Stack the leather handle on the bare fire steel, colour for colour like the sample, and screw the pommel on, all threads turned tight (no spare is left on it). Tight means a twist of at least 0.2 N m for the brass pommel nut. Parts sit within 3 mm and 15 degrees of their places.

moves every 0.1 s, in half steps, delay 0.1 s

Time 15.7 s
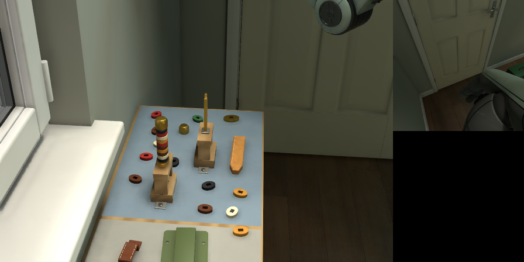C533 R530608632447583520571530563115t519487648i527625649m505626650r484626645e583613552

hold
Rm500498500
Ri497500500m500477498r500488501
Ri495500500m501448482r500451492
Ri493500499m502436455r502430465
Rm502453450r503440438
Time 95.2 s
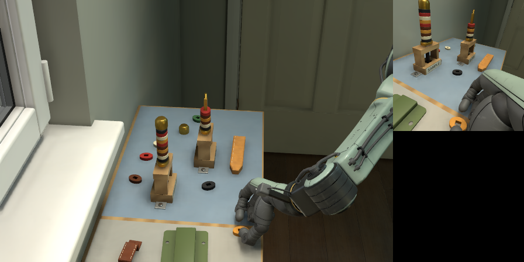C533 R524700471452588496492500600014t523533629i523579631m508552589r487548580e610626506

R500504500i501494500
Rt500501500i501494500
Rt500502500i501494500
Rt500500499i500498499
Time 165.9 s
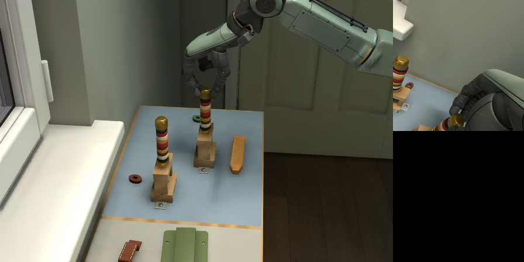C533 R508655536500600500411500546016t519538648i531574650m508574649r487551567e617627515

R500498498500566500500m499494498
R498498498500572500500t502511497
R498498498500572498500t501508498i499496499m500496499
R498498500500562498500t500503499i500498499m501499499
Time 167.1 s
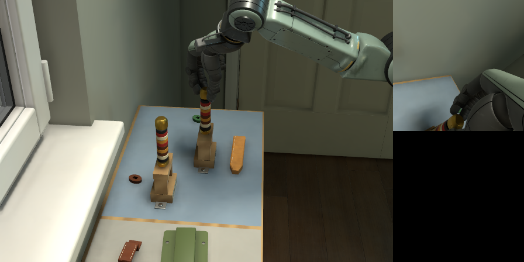C533 R508655535501600500447500585025t519534648i531577650m508578650r487551567e608626514

R500500502500432502500i500501500r500499506
R500500500500438502500r500499506
R500500500500440502500r500499507
R500500500498438500500r500499506
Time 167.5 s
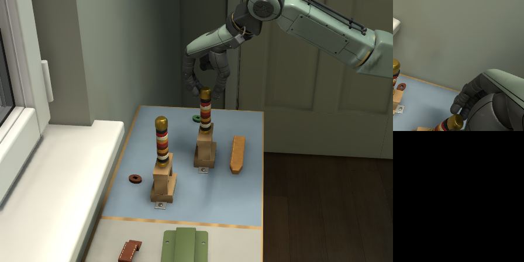C533 R508655535501600500412500547026t519533648i531579650m508579650r487550573e616627515

R502502502498438500500r500499505
R500502502500440500500t500499500
R500500502500438500500
R500498502498434500500
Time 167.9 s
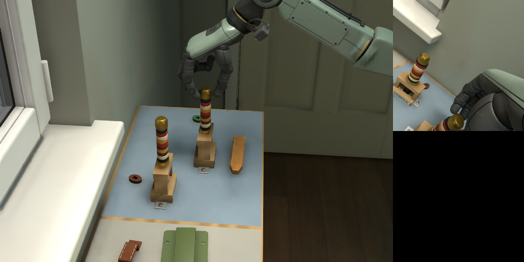C533 R508655535500600500400500502026t519533648i531579650m508579650r487549579e615627515

R500500502498430500500
R498500502500426500500
R498500502500420498500
R498500502500422498500t500502500i500497500m500497500
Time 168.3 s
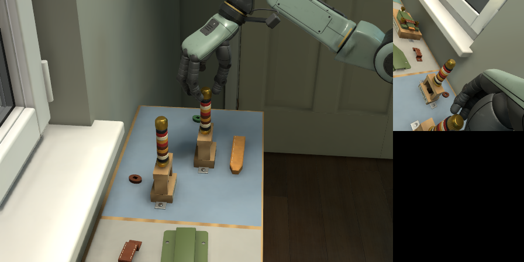C533 R508655536500600500413500451027t519533648i531579650m508579650r487549579e605626520

R498500500500436498500t500504500i500495500m500495500
R500500500500458498500
R502500500500486498500t500504500
R502500500500512500500t501502499
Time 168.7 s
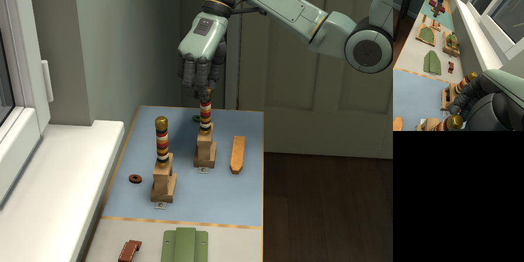C533 R508655536500600500445500416021t519535648i531575650m508575650r487549580e593623527

R502500500500536500500t501512497i499493498m499494497r500500498
R502500500500554500500t502520493i498489496m499490495r500500496
R502500500500568500500m499489495
R500498498500578500500t503519494i498490497m500490496r500500497
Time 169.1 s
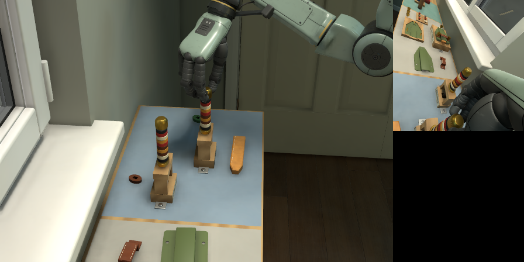C533 R508655536500600500427500431017t518538648i531574650m508574649r487549578e599625524

R500498498500576500500r500500497
R500498498502570502500r500500497
R500498498502566502500t503517495m499491497r500500497
R500498500500564502500t503516495i498491497m499492497r500501497
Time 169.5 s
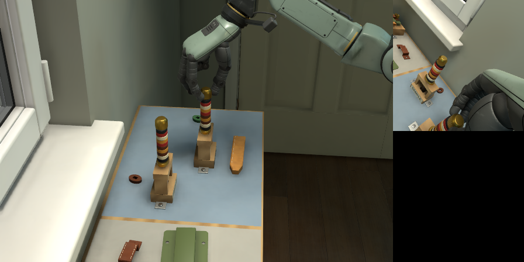C533 R508655536501600500402501480016t518538648i531574650m508573649r487549573e611627517

R500498500500564502500t503515496r500501497
R500498498502562500500t503514496i499492497m500493497r500501497
R500498498502562500500i499492498r500501497
R500500498502562500500t503513497i499493498m500494498
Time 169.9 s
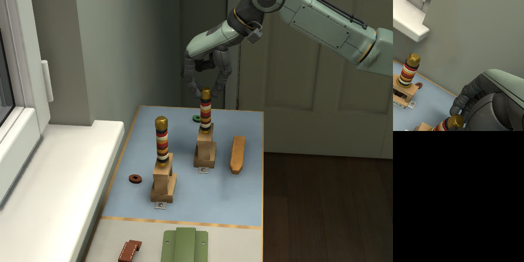C533 R508655536500600499404500529016t519538648i531574650m508573649r487550570e617627515

R500498498500562500500r500502499
R500498498500564500500t502512497
R500500498500568500500t502511497i499494498m500494497
R498500498500574498500t502510497
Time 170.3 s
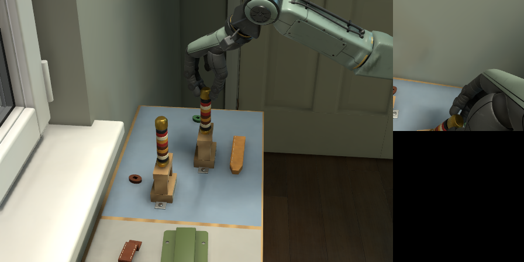C533 R508655535500600500429500570017t519537648i531574650m508574650r487552568e614627515

R498500498500568498500t501505499i499497499m500497499
R498500498500556498500t501500500i500501500m500499500
R500500500500538498500t501500500m500499500
R500500500500516498500t501499500i500501500m500500499
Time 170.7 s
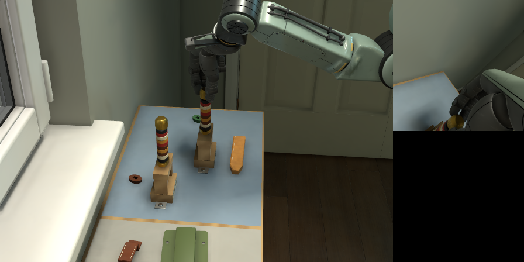C533 R508655535499600500471500596019t518536648i531574650m508575650r487552568e602626514

R500500500500504498500i500501500m500500499
Rt501499500i500502500m500501500
Rt501497500i500504500m499503500
R500500500500486500500i500503500
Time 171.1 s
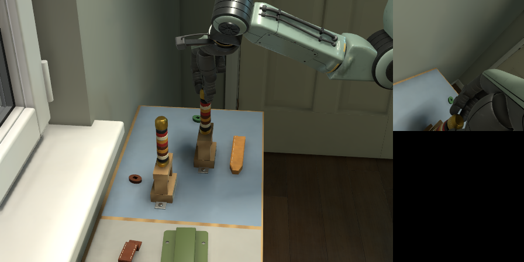C533 R508655535500600500478500598022t518535648i531576650m508576650r487552568e599625513

R502500500500464500500t500499500r500499501
R502500500498444500500i500501500m501502500r500498505
R502500502498432500500m501501500r500497508
R502500502500428502500r500497508
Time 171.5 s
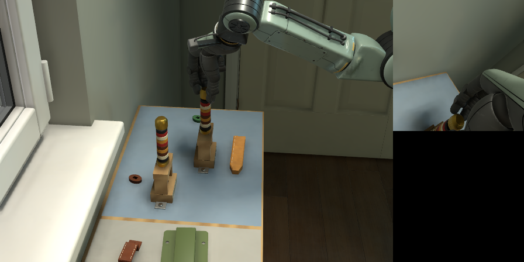C533 R508655535501600500455500589027t519533648i531579650m507579650r487551569e606626514

R502500502500430502500r500499506
R502500500500434502500r500500504
R500500500500438502500t501500500
R500498502498438500500
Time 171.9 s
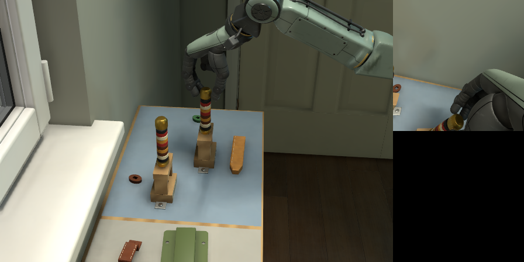C533 R508655535501600500416500554027t519533648i531579650m508580650r487549578e616627515

R500500502498438500500
R500500502500438502500
R500500502500438500500
R500500500500434500500
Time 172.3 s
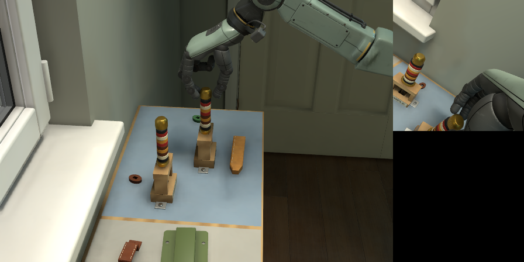C533 R508655536500600500400500510027t520533648i531579650m508580650r487549579e616627515

R498500500500432500500
R498500502498430500500
R500500502498426498500
R500500502500422498500t500499500m500499500
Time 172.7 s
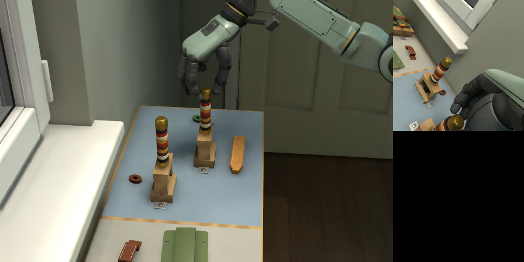C533 R508655536500600500409500459027t520533648i531579650m508580650r487549579e607626519

R498500502500428498500t500503500i500497500m500496500
R498500502500442498500t500504500i500495500m500495500
R500500500500466498500m500495500
R502500500500492500500t500503500i500497500
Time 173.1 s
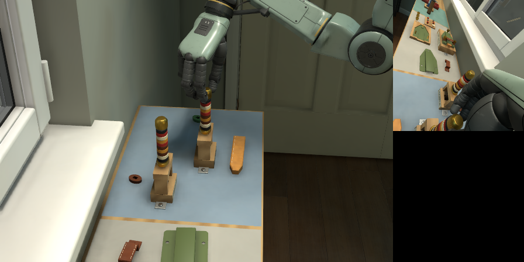C533 R508655536500600500442500419022t520535648i531577650m508576650r487549579e594624527

R502500500500518500500t500510498i499496499m500495498r500500499
R502500500500542498500t502520494i498491497m499491496r500500496
R502500498500560500500t502522493i498490497m499489495
R502500498500574500500t503517494i499492497m499491496r500500496
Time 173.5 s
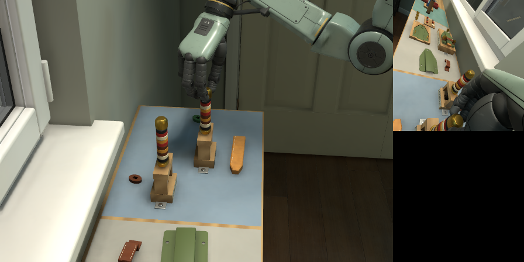C533 R508655536500600500434500425017t519538648i531574650m508574650r487549578e597624525

R502498498500578500500t502516495i499491497m500491496r500500497
R500498498502574502500t503514496i499492498m500492497r500500497
R500498498502568502500t503513497r500501497
R500498498500566502500t503512497i498493498m500493498r500501497
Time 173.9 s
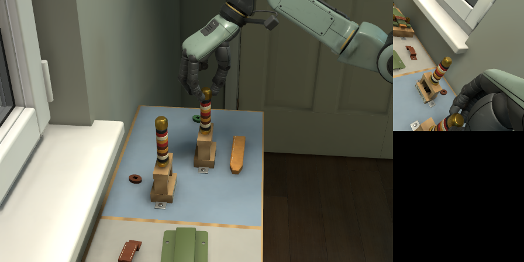C533 R508655536501600500404501472016t519539648i531574650m508573649r487549573e610627518

R500498500500564502500t503511497i498494498r500501497
R500500498502562500500t502510497i498495498m500495498r500501497
R500498498502562500500t502507498i499496499m500496498
R500498498500562500500t502506499m500497499r500501498
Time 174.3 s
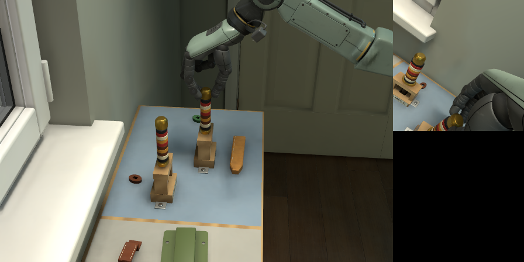C533 R508655536501600500402501520016t519538648i531574650m508573650r487550569e617627515

R500500498500562500500
R498500498502564500500
R498500498502566500500i499496499
R498500498500570500500t502506498i499497499
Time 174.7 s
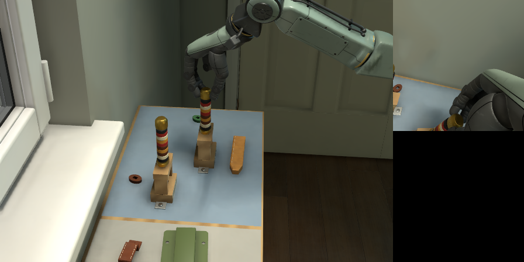C533 R508655535500600500423500563017t519537649i531574650m508574650r487551567e615627515

R500500498500574500500t502504499i499498499m500498499r500500501
R500500498500566498500t501502500i500499500m500498500
R498498498500552498500t500501500i500501500m500499500r500500499
R498498500500528498500t500499500m500500499r500500499
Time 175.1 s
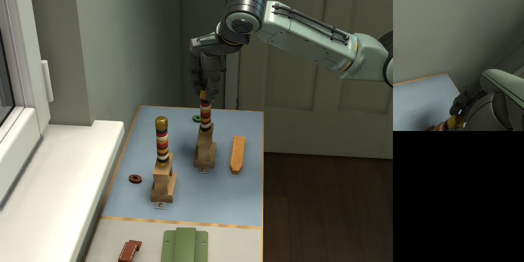C533 R508655535499600500465500594019t519537649i531574650m508575651r487551568e604626514

R500500500500502498500i500501500m500500499
R502500500500476498500t500499500i500501500m500501499
R502500500500454500500t500498500i500503500m500502500
R502500502500440500500t500496500i500504500m500505500
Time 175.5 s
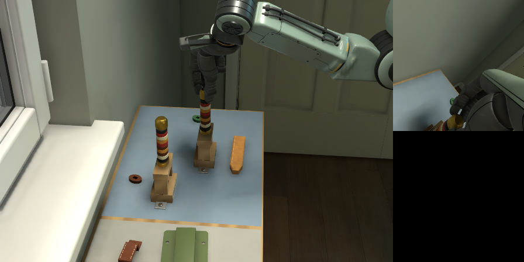C533 R508655535500600500469500595021t519535649i531576650m508575650r487551567e602626514

R502500502500432500500t500497500
R500500500500428500500t501499500r500499503
R500500500498432502500r500499506
R500500500498436502500r500499508
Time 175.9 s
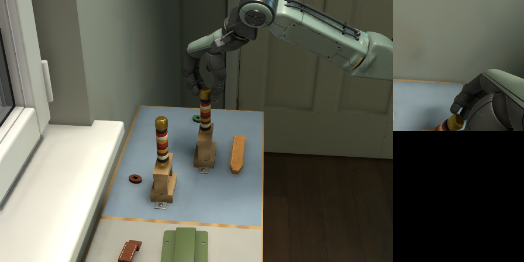C533 R508655535501600500427501569029t519532649i531579650m508580650r487551568e613627515

R502500502500438502500m500499500r500499507
R500498502500440502500r500499506
R500500502498440500500r500499504
R500500502498438500500
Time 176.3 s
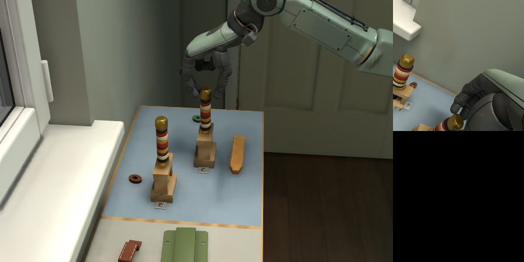C533 R508655535500600500404500528028t519532649i531580650m508580650r487549577e617627515

R500500502500438500500
R500500502500436500500r500500501
R500500500500434500500
R498500502500430500500
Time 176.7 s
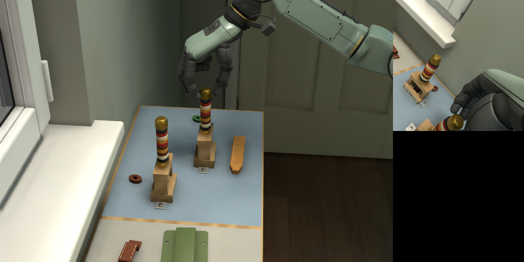C533 R508655536500600500402500480028t519532649i531580650m508579650r487549579e612627517

R498500502500422498500
R498500502500420498500t500502500i500498500m500498500
R498500502498432498500t500506500i500495500m500495500
R500500500498450498500i500495500
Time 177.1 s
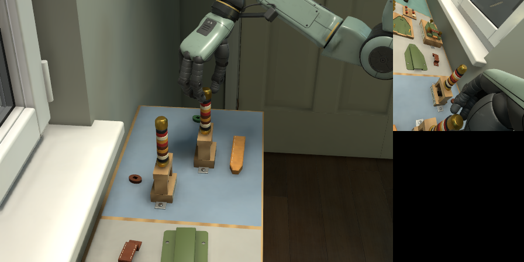C533 R508655536499600501429500430027t519533649i531579650m508579650r487549580e599625524

R502500500500474498500t500504499i499498499m500498499
Rt501511497i499495498m500495498r500500497
Rt501515495i499493498m500493497r500500496
R500498500500500500500t501517495i499491498m500492497
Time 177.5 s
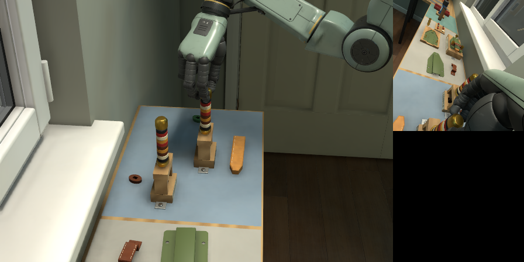C533 R508655536500600500447500415019t520538648i531576650m508575650r487549579e592623528

Rt501517495i499491498m500492497r500500497
R500498500500504500500i498491497m500491497r500500497
R500498500500524500500t501515495m500492497r500500497
R500498500500548500500t501513496i499493498m500493497r500500497
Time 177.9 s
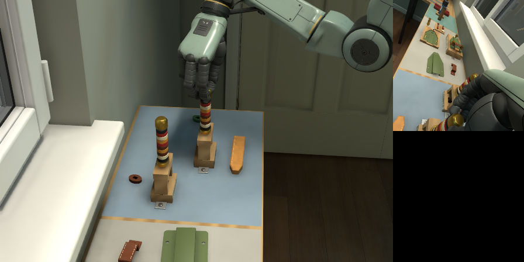C533 R508655536500600500447500415016t520539648i531575650m508574649r487549574e593623527

R502498498502566500500t501512496m500494497r500501497
R502498498502578500500t501512497i499494499m500494498r500501497
R502498498500578502500t501511497i499495499m499495498r500501497
R502498498500572502500r500501497
